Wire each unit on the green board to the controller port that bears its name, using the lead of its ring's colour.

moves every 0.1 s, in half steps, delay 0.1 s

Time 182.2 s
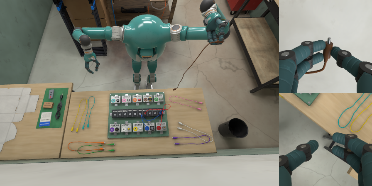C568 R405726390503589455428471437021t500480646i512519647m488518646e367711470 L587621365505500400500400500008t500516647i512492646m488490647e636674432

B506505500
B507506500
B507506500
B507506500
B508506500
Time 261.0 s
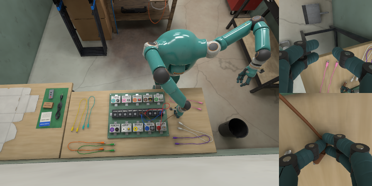C568 R572778318500600500508500600000t500492646i512503647m488506647e526668345 L684724362502594467487467406021t500519646i512482647m488482647e699673454

R501520508500510500500m500489495
R499518504500504500500t500510495i500494496m500494497
Rt500498498i500507499m500504499
Rt500489500i500515500m500511500
Rt500487500i500517500m500512500
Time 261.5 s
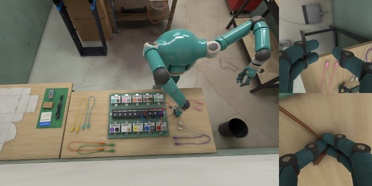C568 R572781319500600500516500599000t500492645i512504646m488508646e526669345 L684724362502594467487467406021t500519646i512482647m488482647e699673454

Rt500486501i500516501m500512501
Rt500489501i500512501m500510501
Rt500492501i500508501
R500500500t500497500i500503500m500503500
R500484500t500508498i500495499m500495499
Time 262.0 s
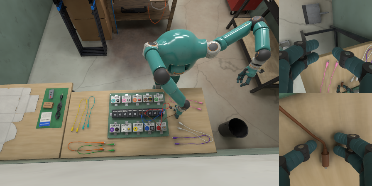C568 R572780319500600500516500599027t500477645i512522646m488521646e526669345 L684724362502594467487467406021t500519646i512482647m488482647e699673454

R500464500t500515495i500489497m500489497
R500454500t500517495i500487497m500487497
R500458500t500497502i500501501m500502501
R500474500
hold
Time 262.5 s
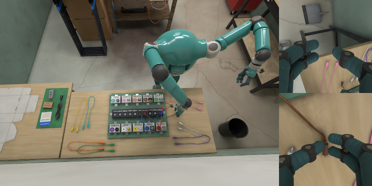C568 R572771319500600500516500599009t500487643i512514645m488513645e524664347 L684724362502594467487467406021t500519646i512482647m488482647e699673454

Ri500503501
Rm500501501
R500498500
R500482500500498500500
R499468498499492498500
R500472500498474494500
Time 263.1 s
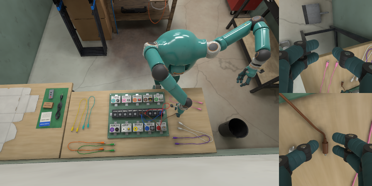C568 R572769319500600500515500599021t500481645i512519646m488519647e523663348 L684724362502594467487467406021t500519646i512482647m488482647e699673454

R498482501494458489500
R498488501491444486500
R498490501491432486500
R498492501489428485500
R498492501484426484500
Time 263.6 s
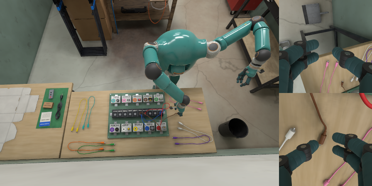C568 R572764319511599496473506596021t500481645i512519646m488518647e512662348 L684724362502594467487467406021t500519646i512482647m488482647e699673454

R498490501480426485500
R499492503480428485500e450514502
R499494503477428487500
R499496503473428488500
R501500504471430489500
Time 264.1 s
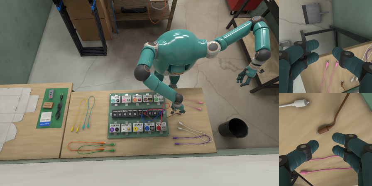C568 R572761320529595491420529553021t500481645i512519646m488518647e497666348 L684724362502594467487467406021t500519646i512482647m488482647e699673454

R500506506469432489500
R500508506467432490500
R501508504463434491500
R501508502461436492500e472516505
R501508502458436493500e474520504
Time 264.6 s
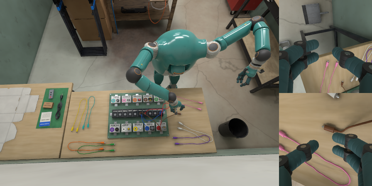C568 R573762321545588487411543484021t500481645i512519646m488518647e485673348 L684724362502594467487467406021t500519646i512482647m488482647e699673454

R503510501456438494500e473524502
R503512501454438494500e480520502
R502508499452440495500
R502506499450442495500
R501516502448446496500
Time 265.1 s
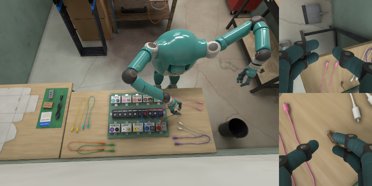C568 R573764321559579482439529427021t500481645i512519646m488518647e479677350 L684724362502594467487467406021t500519646i512482647m488482647e699673454

R502510499446446495500
R502510499444448497500
R503510497444452497500
R504514499451460497500
R506516498460468499500
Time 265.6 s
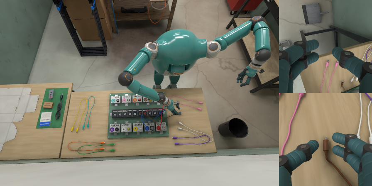C568 R574767321573565478489480403021t500481645i512519646m488518647e472689350 L684724362502594467487467406021t500519646i512482647m488482647e699673454

R508520497472478499500
R511524496482486497500
R508516497491494499500
R502506499
hold
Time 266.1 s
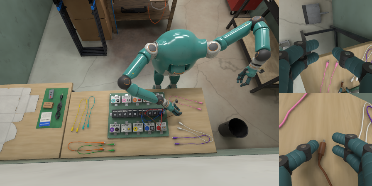C568 R576772320578558477506457410021t500481645i512519646m488518647e469700350 L684724362502594467487467406021t500519646i512482647m488482647e699673454

hold
R499518498e496526501
R499536496500502500500e494548502
R499540496e496546501
R499534498
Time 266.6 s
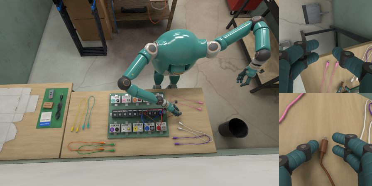C568 R576776320578558477506457410021t500481645i512519646m488518647e468705350 L684724362502594467487468406021t500519646i512482647m488482647e699673454

R499528498
R497526499501502502500
R496526495t500501502i500495500m500494500
hold
Rt500498503m500499500
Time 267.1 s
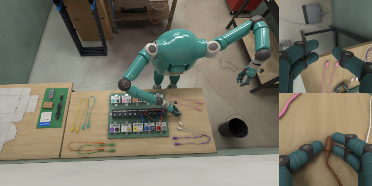C568 R577780320579557477506457410013t500488642i512518646m488518647e468710351 L684724363502594467487467406021t500519646i512482647m488482647e699673454

Rt500492503i500495500
Ri500495500
Ri500495500
R496516493t500492504i500495500
Ri500495500
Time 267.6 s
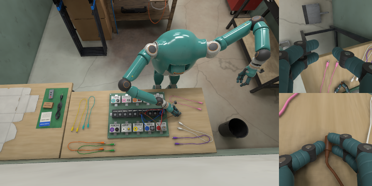C568 R577781320579557477505456410006t500491642i512510647m488517647e468711351 L684724362502594467487467406021t500519646i512482647m488482647e699673454

Ri500495500
Rt500497502i500496498m500495498
Rt500506498i500490495m500488496
Rt500513494i500484491m500483493
R496506495t500515493i500484492m500483493
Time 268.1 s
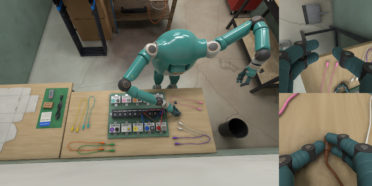C568 R577781320579557477505456410003t500491642i512508646m488515646e468711351 L684724362502594467487467406021t500519646i512482647m488482647e699673454

R495482497i500487494m500482493
R497460497
R500448500t500511495i500493497m500483494
R499460503t500506498i500497499m500488496
R501480502t500502500i500500501m500491497
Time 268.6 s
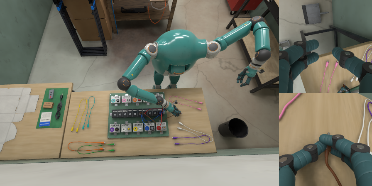C568 R576774319578558476505456410000t500493642i512499643m488514646e468704351 L684724362502594467487467406021t500519646i512482647m488482647e699674454

R499496498t500503499
Rt500505498i500498499
Rt500506498
hold
Re497510503
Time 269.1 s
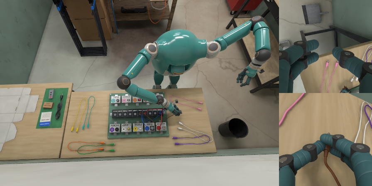C568 R576771319578558476505457410000t500491643i512500644m488514647e468701351 L684724362502594467487467406021t500519646i512482647m488482647e699673454

Re491518505
Re490526508
Re488532508
Re487534511
Re487542513
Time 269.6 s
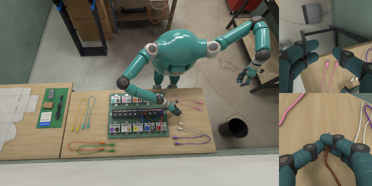C568 R576771319578558476505456410000t500491643i512500644m488514647e466706352 L684724362502594467487467406021t500519646i512482647m488482647e699673454

Re488546515
Re488550515
Re490554516
R502498499e492556520
Re496558520
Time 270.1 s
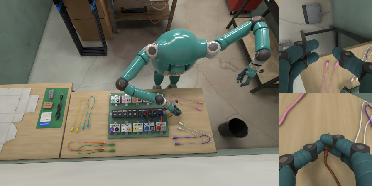C568 R576771319577559476505457410000t500491643i512500644m488514647e462719356 L684724362502594467487468406021t500519646i512482647m488482647e699673454

Re499560521
Re501564523
Re504566524
R500500500e508562523
R489484493e499528515
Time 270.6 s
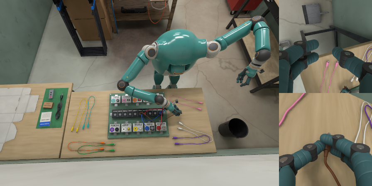C568 R576771319577559477506457410000t500491643i512500644m488514647e462736362 L684724362502594467487468406021t500519646i512482647m488482647e699673454

R479466486
R467444477
R456426468
R446414465t500507497m500491497
R444408464
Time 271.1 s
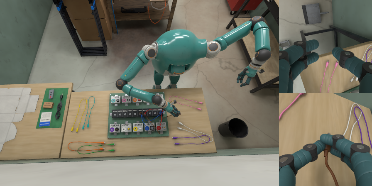C568 R569759314577559476505456410000t500491643i512500644m488514647e459732364 L684724362502594467487467406021t500519646i512482647m488482647e699673454

R441404461
R441404461502500499500
R440406465504502499500
R438406466508504499500
R436410473523508501500
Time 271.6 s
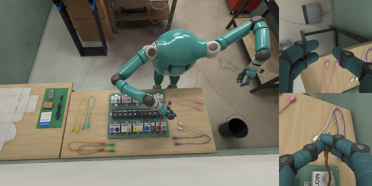C568 R553733304578559477505457410000t500492643i512500644m488514647e453718365 L684724362502594467487467406021t500519646i512482647m488482647e699673454

R437414483539514502500
R439436505549520503500
R442460528557524507500
R449492544559526508500
R457514550558528510500
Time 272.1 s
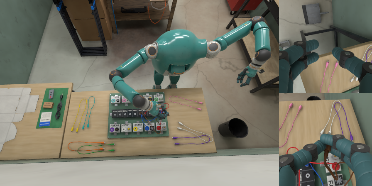C568 R535714303573567489491494401000t500492643i512500644m488514647e452705365 L684724362502594467487467406021t500519646i512482647m488482647e699673454

R466534549559530514500
R472542543558532515500e489484516
R475548538556532517500
R474548536553532520500
R475550533552532525500
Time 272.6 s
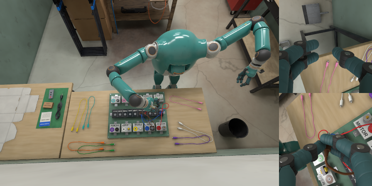C568 R526722316564576509461543419000t500492643i512500644m488514647e448700370 L684724362502594467487467406021t500519646i512482647m488482647e699673454

R477550533551534525500
R478550535549536528500
R476550537548534531500
R473550538547536533500
R471550541544536536500
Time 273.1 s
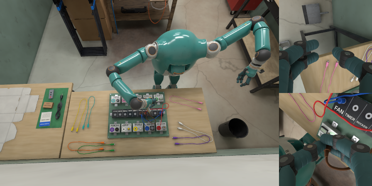C568 R518736327550582529428558462000t500492643i512500644m488514647e448700370 L684724362502594467487467406021t500519646i512482647m488482647e699673454

R469548546542536537500
R466546549540534537500
R467544547533532537500t500505498i500497499m500489496
R472544543528526533500e493494511
R478544530521522527500
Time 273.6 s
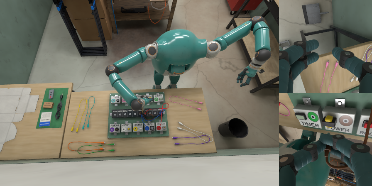C568 R509750340534582547406533510000t500492643i512500644m488514647e446701373 L684724362502594467487467406021t500519646i512482647m488482647e699673454

R489542516514516518500
R496542508508508512500
R499538503
R500524500501500502500
hold
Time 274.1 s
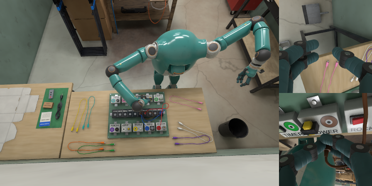C568 R506760344527580553404516525000t500492643i512500644m488514647e446703372 L684724362502594467487467406021t500519646i512482647m488482647e699673454

hold
R500500500
hold
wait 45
R503508497499500503500
R505516496497500505500
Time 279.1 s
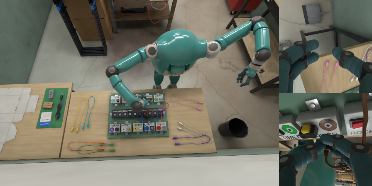C568 R506763344527581553404516525000t500492643i512500644m488514647e446704372 L684724362502594467487467406021t500519646i512482647m488482647e699673454

R505518496
R501516497
R500514500
R501510502
hold
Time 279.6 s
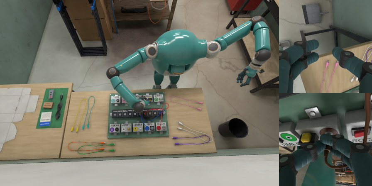C568 R507767344525582552404514524000t500492643i512500644m488514647e447705371 L684724362502594467487467406021t500519646i512482647m488482647e699673454

R498504501t500508497i500495498m500488496
R498504501t500511495i500494497m500486495
Rt500513494i500492496m500484494
R501506502t500518490i500488493m500480491
R501512502t500525484i500482489m500473487
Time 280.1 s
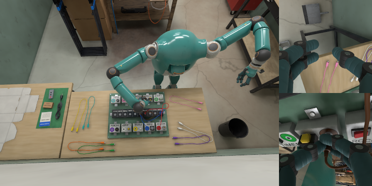C568 R507767344525582552404514524000t500492643i512499644m488513647e447706371 L684724362502594467487467406021t500519646i512482647m488482647e699673454

R500520500t500526483m500473486
R500526500498500501500t500525484i500483489
R501528502
R501522502
R500518500
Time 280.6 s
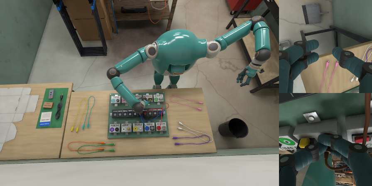C568 R507770344525582552404514524000t500494642i512496643m488513646e448707370 L684724362502594467487467406021t500519646i512482647m488482647e699673454

R500508500
R500498500
R500498500
hold
Rt500521487i500486491m500475488
Rt500517491i500490494m500479491
